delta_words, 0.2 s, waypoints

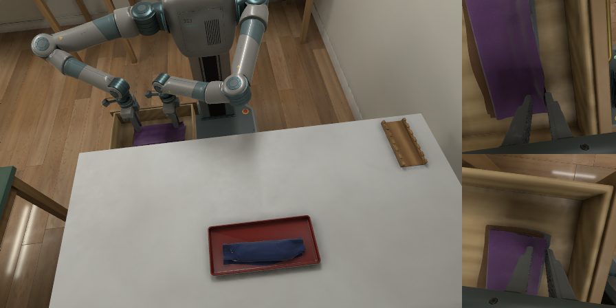R -529 1151 855, 1 100 -7, -9 7 99, 24. L -339 1150 871, 1 100 -7, -9 7 99, 24. Base. Camera 1934, -5 86 51, 100 6 0

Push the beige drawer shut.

R up 25 away 3 tipaway 0 open 1 L up 24 away 3 tipnear 1 open 3 B500500500
